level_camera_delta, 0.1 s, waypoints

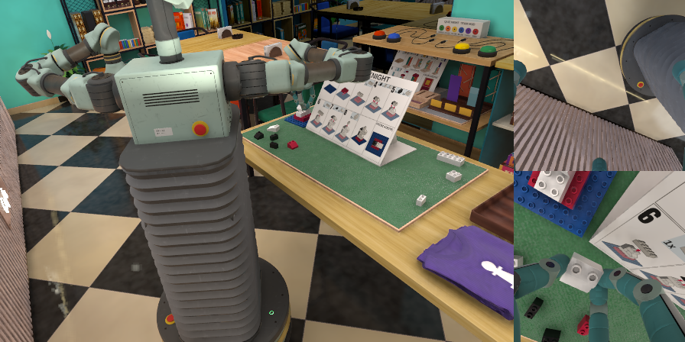R 146 577 1415, 14 98 11, 62 0 -78, 17, tips 0 -39 146, 5 2 146, -5 2 146. L -555 450 1329, 0 100 0, 100 0 0, 142, tips 0 82 147, 71 -41 147, -71 -41 147. Base. Camera 702, -5 52 85, 100 10 0

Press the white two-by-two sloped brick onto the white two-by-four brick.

R497507575500507499516t500527490i468483471m531483472 L500500500500500500500 B500500500
